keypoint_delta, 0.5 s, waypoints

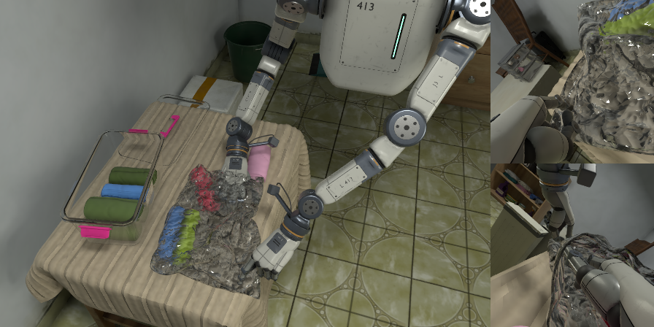R -41 936 734, -6 88 -47, -8 -47 -88, 0, tips 64 96 80, 23 81 105, 4 84 111, -13 78 106, -31 69 91. L 23 941 532, -9 99 -7, 76 12 63, 0, tips 33 -78 94, 29 -110 121, 5 -40 64, -10 -38 58, -22 -38 55. Camera 1458, -2 72 69, 100 2 0

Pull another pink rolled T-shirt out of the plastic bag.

R487501466500501501500502501t500499500i500499500m500501501r500500500l499500499 L501503501504500501504500501t500499500i501505502m500500500r500500500l500501500
